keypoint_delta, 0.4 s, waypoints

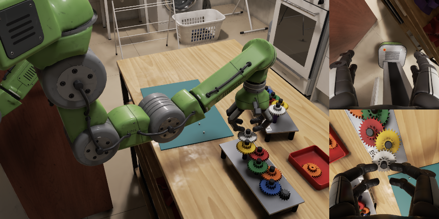R 232 637 728, 0 100 0, -100 0 4, 22, tips 18 -19 130, 18 19 130, -18 19 130, -18 -18 130. L -365 656 902, 0 100 0, 90 0 -44, 126, tips 18 74 147, 18 -74 147, -18 -74 147, -18 74 147. Base. Camera 762, -2 61 79, 100 4 0

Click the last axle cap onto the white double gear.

R493459508507499499495499500t500496500i500504500m500504500r500495500 L500500500500500500500500500 B500500501
